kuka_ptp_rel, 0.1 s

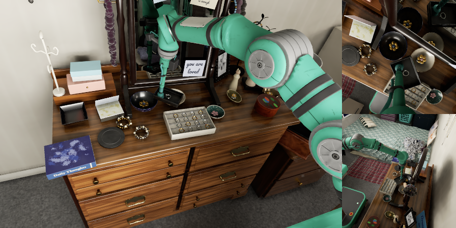R joints 75 48 14 48 -20 76 134, 258 -711 96, 4 -7 -100, -78 -62 1, 0. Torso joints 539. Camera 505 -9 739, -28 -65 -71, -95 31 9

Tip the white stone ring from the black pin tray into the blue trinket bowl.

PTP_REL {A1 -1.08, A2 0.15, A3 -0.02, A4 -0.63, A5 0.22, A6 -0.52, A7 4.28}
